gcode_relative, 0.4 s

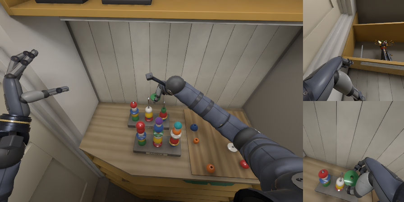R 616 -170 273, 15 34 -93, 91 -42 -1, 31, tips 15 15 125, 15 77 125, 6 45 63, -10 43 56, -22 41 51. L 518 183 553, 72 -69 -3, -41 -39 -82, 96, tips 15 12 123, 21 -106 124, 4 -106 125, -13 -107 122, -28 -104 102. Camera 128 -19 788, 66 -17 -73, -25 -97 0

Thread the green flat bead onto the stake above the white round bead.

T1 G91 G1 X26.3 Y28.1 Z-0.8 A-0.1 B0.0 C4.7 S15.7
